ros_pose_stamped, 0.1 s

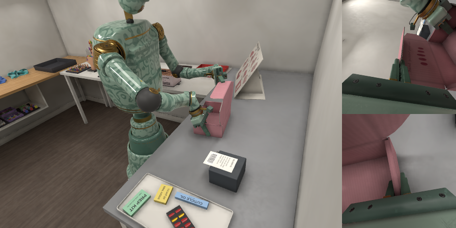R 476 -122 19, 43 -2 -90, -3 -100 1, 9. L 511 78 215, 41 -91 5, 10 -1 -100, 2. Base. Camera 691 -937 671, -39 76 -52, 92 38 -13
right_pose: {position: {x: 0.4759, y: -0.1216, z: 0.0190}, orientation: {x: 0.975, y: -0.012, z: 0.222, w: 0.009}}
right_gripper: {position: 0.0092}
left_pose: {position: {x: 0.5112, y: 0.0777, z: 0.2148}, orientation: {x: -0.114, y: 0.680, z: -0.702, w: 0.180}}
left_gripper: {position: 0.0025}
base: {forward: 0.0000, left: 0.0000, turn_left: 0.000}

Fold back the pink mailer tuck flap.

right_pose: {position: {x: 0.4767, y: -0.1207, z: 0.0154}, orientation: {x: 0.972, y: -0.006, z: 0.233, w: 0.008}}
right_gripper: {position: 0.0000}
left_pose: {position: {x: 0.5128, y: 0.0744, z: 0.2075}, orientation: {x: -0.078, y: 0.670, z: -0.705, w: 0.220}}
left_gripper: {position: 0.0000}
